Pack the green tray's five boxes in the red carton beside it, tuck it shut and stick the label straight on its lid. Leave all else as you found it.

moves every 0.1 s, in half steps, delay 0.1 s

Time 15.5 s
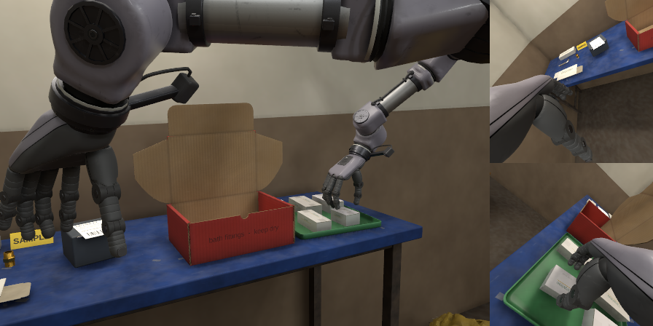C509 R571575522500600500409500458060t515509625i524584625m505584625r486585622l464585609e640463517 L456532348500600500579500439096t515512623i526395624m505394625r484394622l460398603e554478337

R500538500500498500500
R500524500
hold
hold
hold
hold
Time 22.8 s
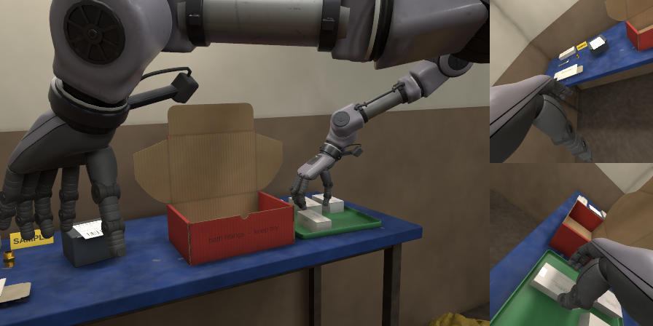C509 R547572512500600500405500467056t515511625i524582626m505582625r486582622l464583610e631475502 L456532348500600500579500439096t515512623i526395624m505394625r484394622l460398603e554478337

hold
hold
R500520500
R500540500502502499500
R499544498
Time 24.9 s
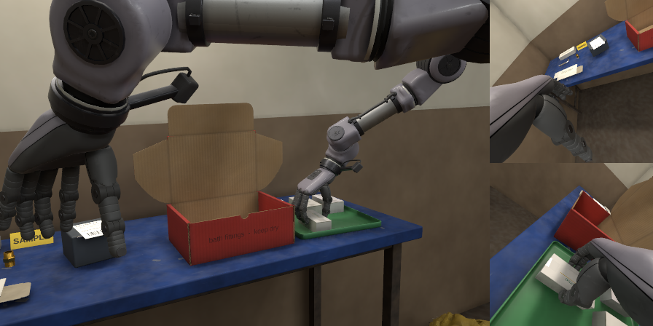C509 R547582512500600501405500468041t515518624i523574625m505574625r487574622l467571610e624479500 L456532348500600500579500439096t515512623i526395624m505394625r484394622l460398603e554478337

R500462500t500515497i499492499m500495499
R496436501r500497499
R489412497l500499500
R470402490500498500500
R447414485500496500500
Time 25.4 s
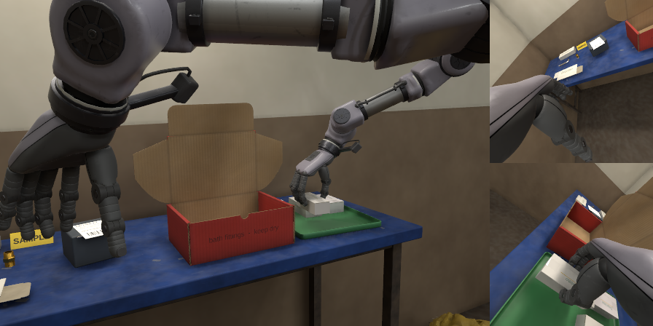C509 R544564511500600501405501468041t515518624i523574626m505574625r487574622l467570610e633474502 L457532348500600500579500439096t515512623i526395624m505394625r484394622l460398603e554478337

R423434480498496501500
R406460475498494501500
R397480471500494500500
R394494470500494500500
R394500468500494500500
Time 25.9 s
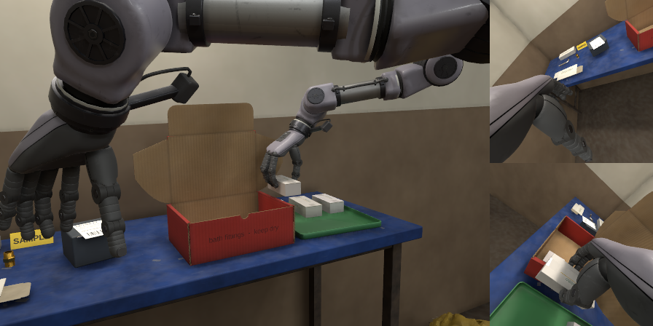C509 R522554505500600500407500464041t515518624i523574626m505574625r487574622l467570610e621480497 L456532348500600500579500439096t515512623i526395624m505394625r484394622l460398603e554478337

R394500470501494502500
R399500471501494502500
R406500475500494500500
R420500479500494500500
R443500484
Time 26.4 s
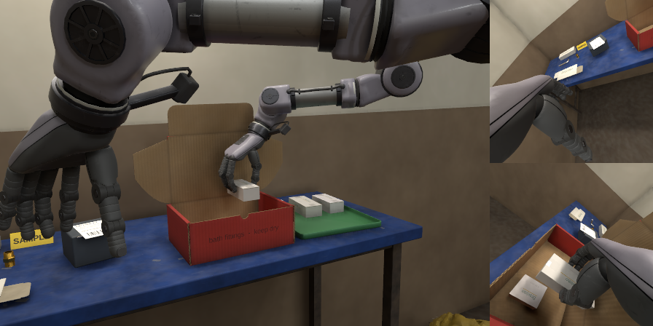C509 R492554497500600500410500457041t515518624i523574626m505574625r487574622l467570610e588487487 L456532348500600500579500439096t515512623i526395624m505394625r484394622l460398603e554478337

R472500490500498500500
R491500497
hold
hold
R500522500
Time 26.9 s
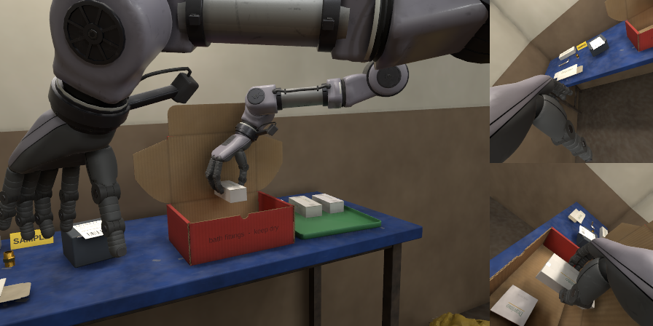C509 R489554496500600500410500457041t515518624i523574626m505574625r487574622l467570610e584487486 L456532348500600500579500439096t515512623i526395624m505394625r484394622l460398603e554478337

R498548501501498502500
R498570501
R498580501500496500500
R496580499
R496576501500498500500
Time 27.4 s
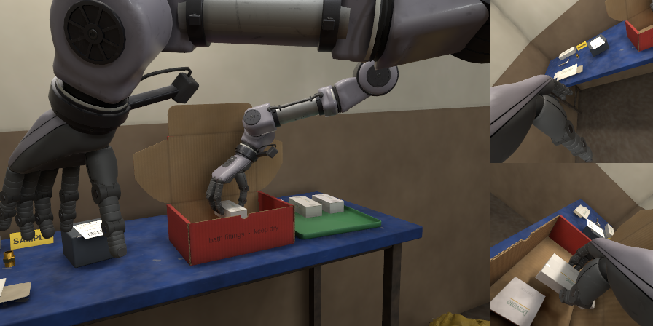C509 R488571496500600500411500454041t515518624i523574626m505574625r487574622l467570610e578486487 L456532348500600500579500439096t515512623i526395624m505394625r484394622l460398603e554478337

R500558500
R500538500
R500518500
R500504500
hold
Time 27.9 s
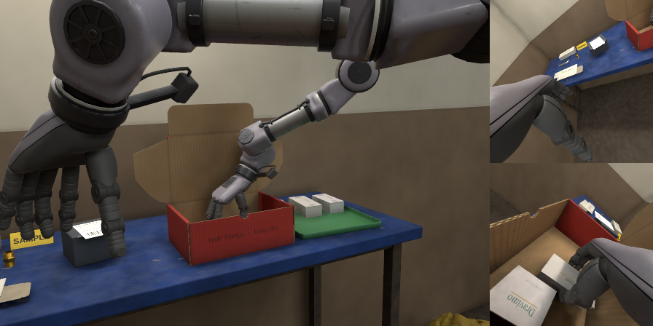C509 R488582496500600500411500454041t515518624i523574626m505574625r487574622l467570610e568484489 L456532348500600500579500439096t515512623i526395624m505394625r484394622l460398603e554478337

hold
R500500500500498500500t501511498i500494499m500496499r500499500
R500498500t500504500i500498500m500499500
R500496500t500499500i500501500m500501500r500501500l500501500
R500492500
R498476501i500501500m500501500r500501500l500502500
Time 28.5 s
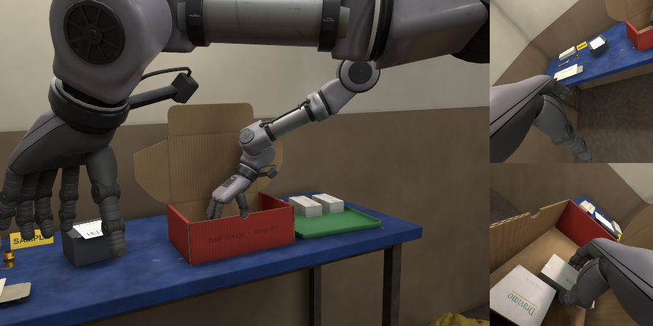C509 R488581496500600500412500453044t515516624i523575626m505575626r487575622l467571610e569484488 L456532348500600500579500439096t515512623i526395624m505394625r484394622l460398603e554478337

R500454500t500500499i500501500m500501500r500501500
R502428499t500498500i500503500m500503500r500503500l499503500
R507410502t500494500i501507500m500507500r499507500l498508500
R528410510500502500500t500493501i501508500m500508500r499509500l498512500
R556424520
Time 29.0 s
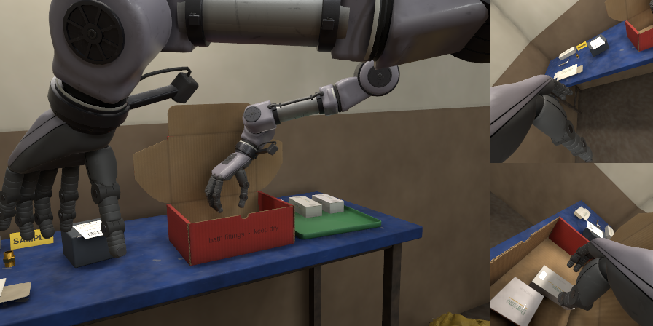C509 R489564496499600500411500453053t515512624i524581626m505581626r486580622l466577610e579486487 L456532348500600500579500439096t515512623i526395624m505394625r484394622l460398603e554478337

R584456528499502498500t500498500
R599482534497502499500
R605498536497502499500l500501500
R603502535500504500500
R605502535500504500500
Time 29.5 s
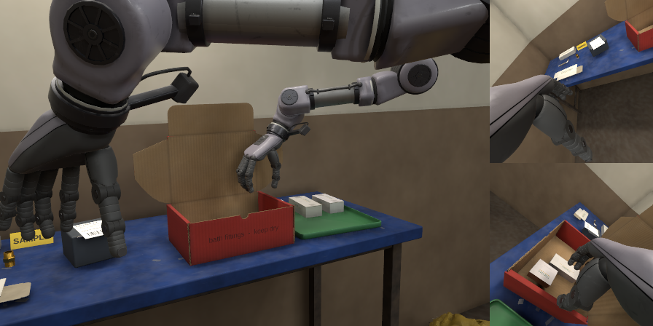C509 R516555506500600500410500456060t515509624i524584626m505584626r486585622l464585610e611483497 L456532348500600500579500439096t515512623i526395624m505394625r484394622l460398603e554477337

R601502536
R600502540500502500500
R598504545500504500500
R581510559499506498500
R560518578499506498500
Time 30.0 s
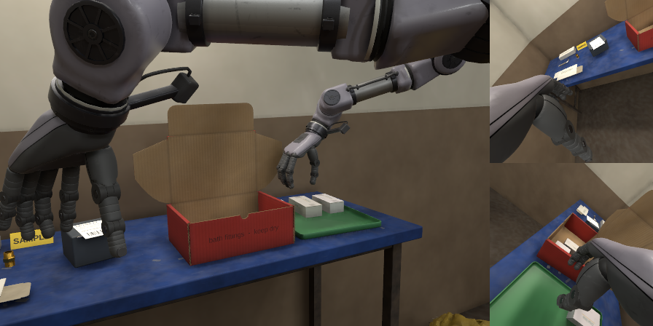C509 R540556515500600500409500459060t515509624i524584626m505584626r486585622l464585610e630473510 L457532348500600500579500439096t515512623i526395624m505394625r484394622l460398603e554477337

R525526593500506500500
R490532595500506500500
R464534593500504500500
R451534586500504500500
R441536560502504499500
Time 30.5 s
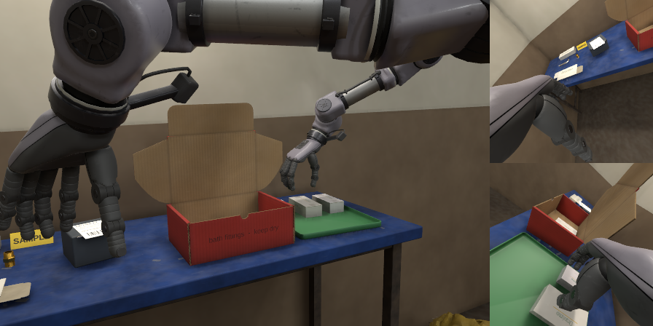C509 R541564540500600500407500463060t515509624i524584626m505584626r486585622l464585610e625466527 L456532348500600500579500439096t515512623i526395624m505394625r484394622l460398603e554478337

R432536530502504499500
R439530498
R455518483
R479510486
R494502494500500500500
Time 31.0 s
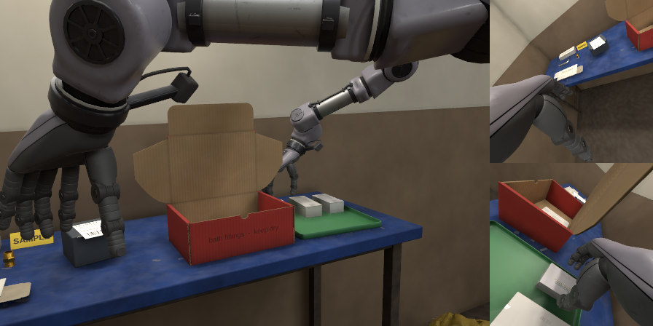C509 R526572544500600500406500465060t515509624i524584626m505584626r486585622l464585610e605476523 L456532348500600500579500439096t515512623i526395624m505394625r484394622l460398603e554478337

R500500500
hold
R500502500
R502518499
R502536499500502500500
R500542500
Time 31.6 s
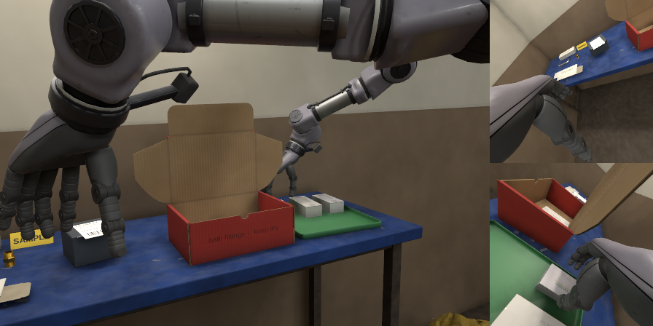C509 R526574544500600500406500465060t515509624i524584626m505584626r486585622l464585610e603476522 L456532348500600500579500439096t515512623i526395624m505394625r484394622l460398603e554478337

R500538500
R501524502
hold
hold
hold
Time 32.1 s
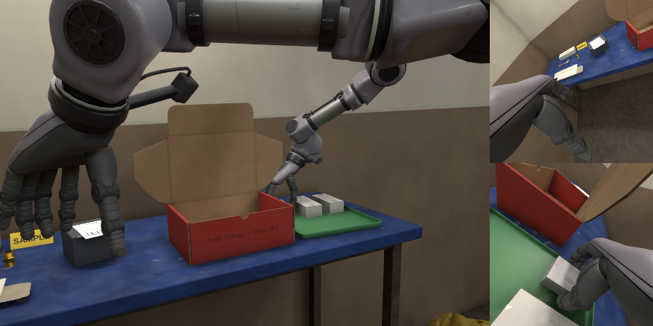C509 R526581544500600500406500466060t515509624i524584626m505584626r486585622l464585610e596478520 L456532348500600500579500439096t515512623i526395624m505394625r484394622l460398603e554478337

Rt500502500i500499500m500498500r500498500l500499500
Rt500505500i500496500m500495500r500495500l501496500
Rm500495500
Rt500505500i500496500m500495500r500495500l501496500
Rt500504500i500495500m500494500r500495500l501497500
Rt500504500i500495500m500494500r500495500l501496500
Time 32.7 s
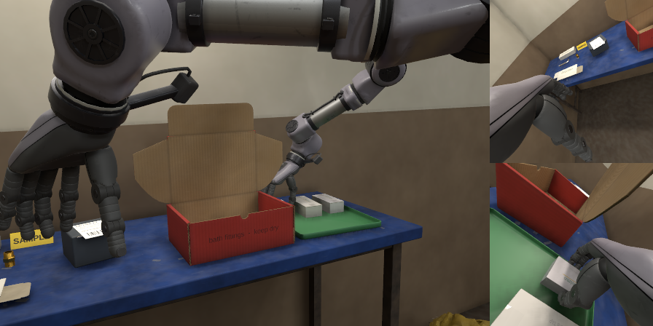C509 R526581544500600500406500466049t515515624i523580626m505579626r486579622l465580610e596478520 L456532348500600500579500439096t515512623i526395624m505394625r484394622l460398603e554478337

Rt500499500i500495500m500500499r500495500
R500500500t500501500i500499500m500499500r500499500l501496500
Rt501508499i500497499m500497499r500499500l501494500
Rt501514498i500495499m500495499
R500496500t501516498i500493499r500498499
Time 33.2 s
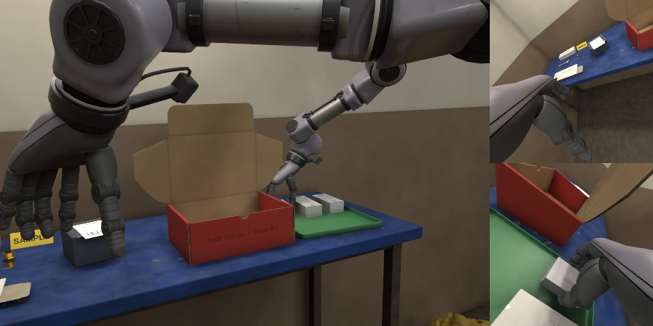C509 R526581544500600500406500466046t515515624i523576625m505576625r487576622l467573610e596478520 L456532348500600500579500439096t515512623i526395624m505394625r484394622l460398603e554478337

R500474500
R504452505t500515498i499492499m500494499l500499500
R529440518
R553440523
R568446496
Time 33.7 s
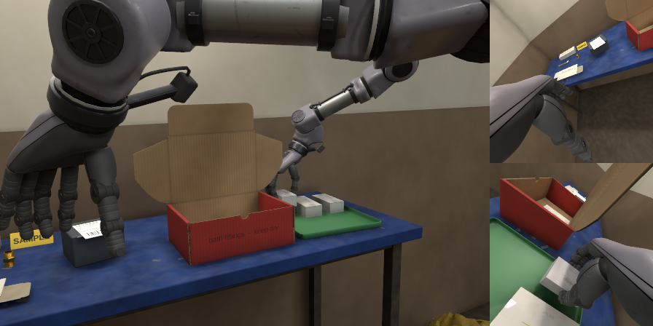C509 R530571546500600500406500466045t515516624i523576625m505576626r487576621l467571610e606475524 L456532348500600500579500439096t515512623i526395624m505394625r484394622l460398603e554478337

R568452456500498500500
R557458426500496500500
R547458414500494500500
R526462408
R506466404498496501500
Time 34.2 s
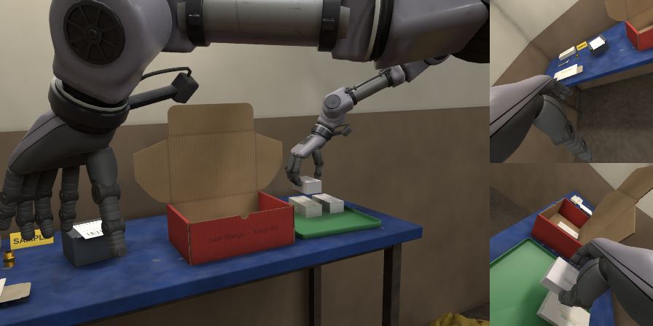C509 R546558531500600501407501463045t515516624i523576625m505576626r487576621l467571610e630464526 L456532348500600500579500439096t515512623i526395624m505394625r484394622l460398603e554477337

R472472408498496501500
R441480424500496500500
R417488440
R407496451500498500500
R403500457498496501500
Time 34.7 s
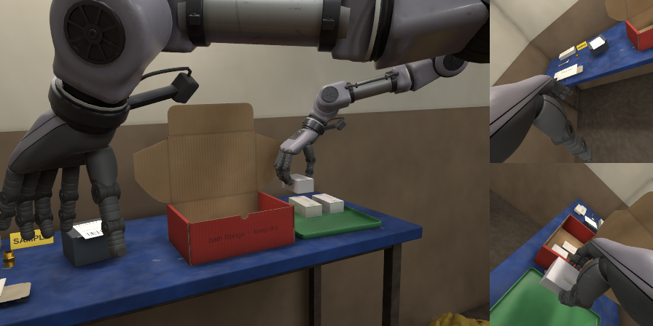C509 R530553509500600501408501461045t515516624i523576625m505576626r487576621l467571610e625478502 L456532348500600500579500439096t515512623i526395624m505394625r484394622l460398603e554478337

R399500458
R400500460
R402500459500498500500
R403500459
R402500459503498501500
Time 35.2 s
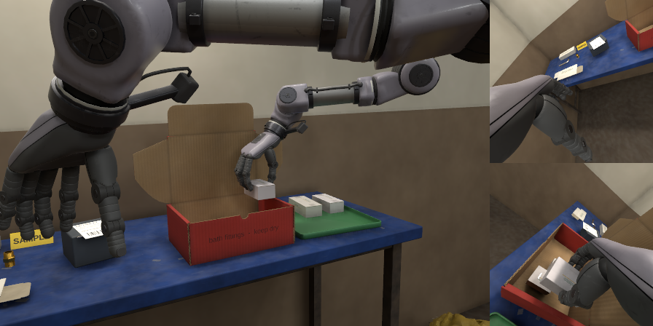C509 R505554499500600500409500459045t515516624i523576625m505576626r487576621l467571610e604486490 L456532348500600500579500439096t515512623i526395624m505394625r484394622l460398603e554478337

R402500459
R402498459500498500500
R412498465
R423498469
R447498477501500502500
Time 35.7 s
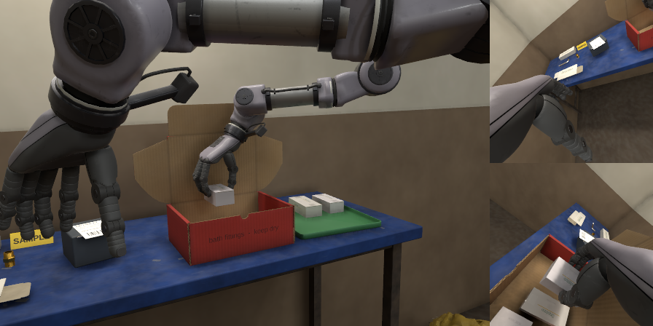C509 R479554488501600500410501457045t515516624i523576625m505576626r487576621l467571610e577486480 L456532348500600500579500439096t515512623i526395624m505394625r484394622l460398603e554478337

R469500487
R486500494
hold
hold
hold
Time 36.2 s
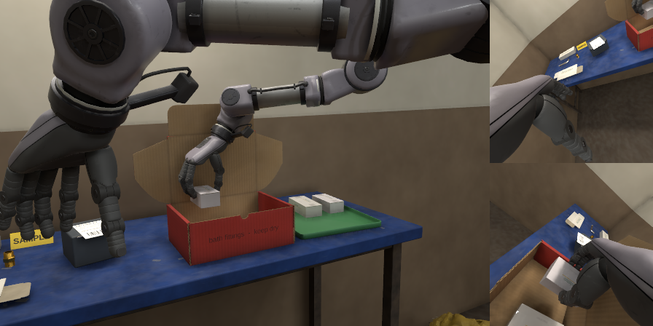C509 R473554485500600500410500457045t515516624i523576625m505576626r487576621l467571610e568484478 L456532348500600500579500439096t515512623i526395624m505394625r484394622l460398603e554478337

hold
R501522502
R501546502500498500500
R501566502
R498576501
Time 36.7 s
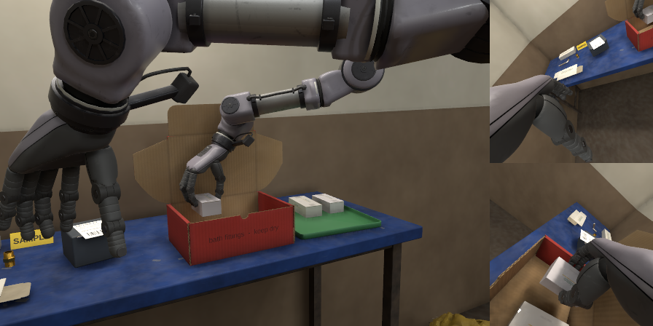C509 R473561486500600500410500456045t515516624i523576625m505576626r487576621l467571610e567484479 L456532348500600500579500439096t515512623i526395624m505394625r484394622l460398603e554478337

R500580500
R500574500
R498554501
R498536501
R500518500t502515498i500493499r500499500
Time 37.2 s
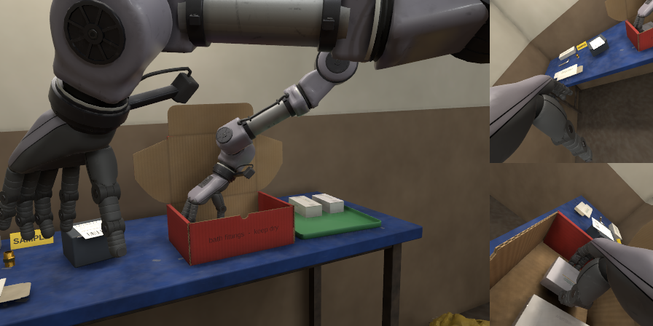C509 R473580486500600500410500456045t515516624i523576625m505576626r487576621l467571610e554479482 L456532348500600500579500439096t515512623i526395624m505394625r484394622l460398603e554478337

hold
hold
Rt501512498i500495499m500496499
R500498500t500504500i500498500m500498500r500499500
R500496500t500499500i500501500m500501500r500501500
R500492500l500501500
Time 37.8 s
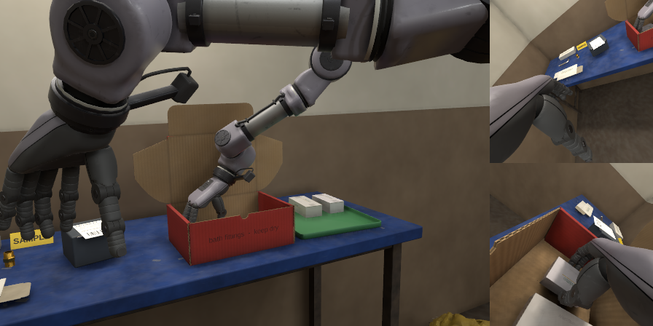C509 R473581486500600500410500456046t515515625i523577626m505576626r487576622l467571610e550477483 L456532348500600500579500439096t515512623i526395624m505394625r484394622l460398603e554478337

R500474500i500501500m500501500r500501500l500502500
R503454501t500499500i500501500m500501500r500502500
R514430504t500497500i500503500m500503500r500504500l499504500
R526412511t500495500i501506500m500507500r499507500l498509500
R552418519t500493500i501509500m500509500r499509500l497514500
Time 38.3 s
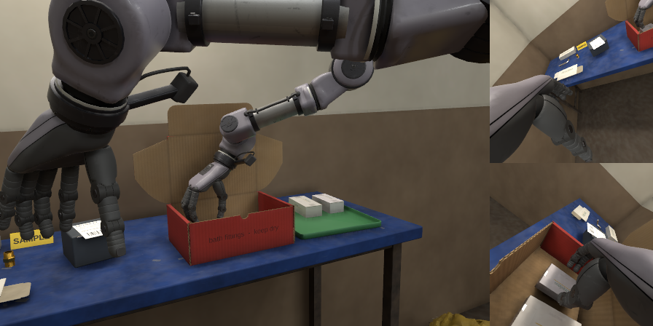C509 R475569486500600500410500456052t515512625i523579626m505579626r486580622l466575610e562483481 L456532348500600500579500439096t515512623i526395624m505394625r484394622l460398603e554478337

R572434530500502500500
R587460536
R595480537499502498500t500499500
R598494539499502498500
R600500540
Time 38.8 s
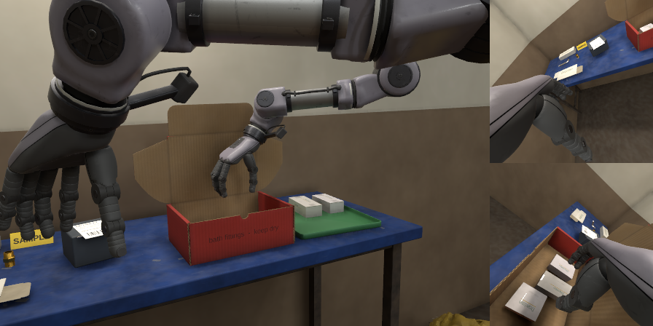C509 R499556496500600501409500458066t515506624i524587626m505587626r486588622l463587610e595487485 L456532348500600500579500439096t515512623i526395624m505394625r484394622l460398603e554477337

R601502542500502500500
R601502542500504500500
R598502539497504499500
R597502543
R595500550500502500500
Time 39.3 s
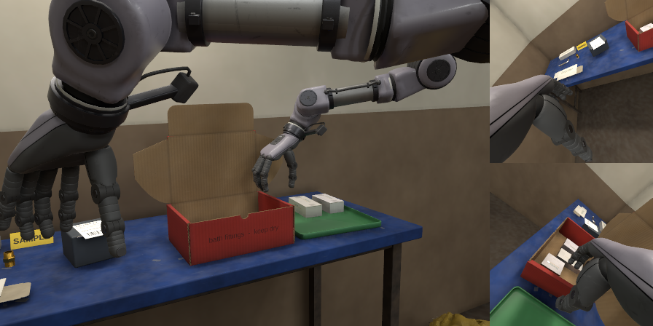C509 R524556506500600500408500461066t515506625i524587626m505587626r486588622l463587610e616482496 L456532348500600500579500439096t515512623i526395624m505394625r484394622l460398603e554477337

R587500557500504500500
R576502571500506500500
R560502584
R538500595499504498500
R521502602499506498500
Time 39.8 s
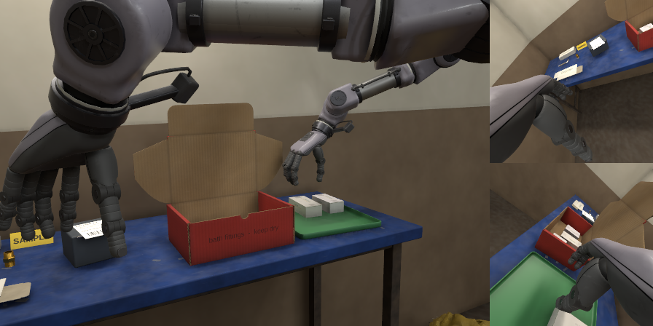C509 R544556525500600500407500464066t515506625i524587626m505587626r486588622l463587610e633467517 L457532348500600500579500439096t515512623i526395624m505394625r484394622l460398603e554478337

R509508604500506500500
R504522599500506500500
R499548578
R500568548500504500500
R500568519
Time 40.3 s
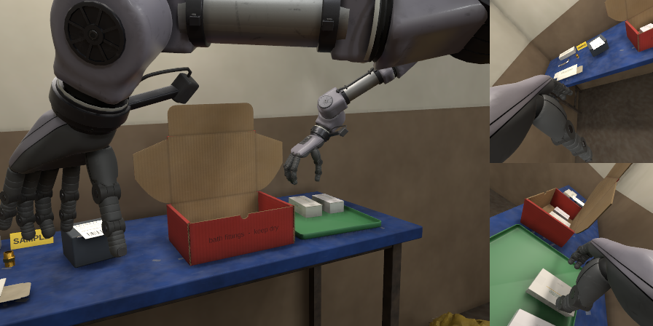C509 R546563549500600500405500468066t515506625i524587626m505587626r486588622l463587610e625460534 L456532348500600500579500439096t515512623i526395624m505394625r484394622l460398603e554478337

R499552504502500499500
R499528498
hold
hold
hold
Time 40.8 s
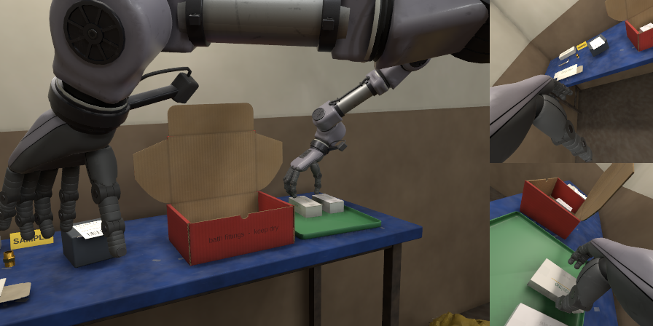C509 R546572550500600500405500469066t515506625i524587626m505587626r486588622l463587610e618467530 L456532348500600500579500439096t515512623i526395624m505394625r484394622l460398603e554478337

R500518500
R501538502
R497544499
R498538501
R500522500
